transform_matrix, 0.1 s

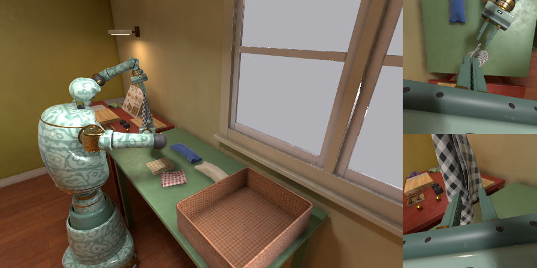R 513 106 181, 49 87 -4, 87 -49 0, 29. L 534 163 426, 13 -34 -93, -96 19 -21, 2. Base. Camera -78 -1315 819, 55 72 -43, 79 -61 0
right matrix: 0.019 0.869 0.494 0.513 0.039 -0.494 0.868 0.106 0.999 0.003 -0.043 0.181; gripper: 0.029
left matrix: -0.247 -0.960 0.132 0.534 -0.921 0.190 -0.341 0.163 0.302 -0.206 -0.931 0.426; gripper: 0.002
base: 0.000 0.000 0.000

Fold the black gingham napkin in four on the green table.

right matrix: 0.019 0.868 0.496 0.522 0.037 -0.497 0.867 0.118 0.999 0.002 -0.042 0.180
left matrix: -0.246 -0.960 0.132 0.533 -0.921 0.188 -0.341 0.163 0.303 -0.206 -0.931 0.426; gripper: 0.000
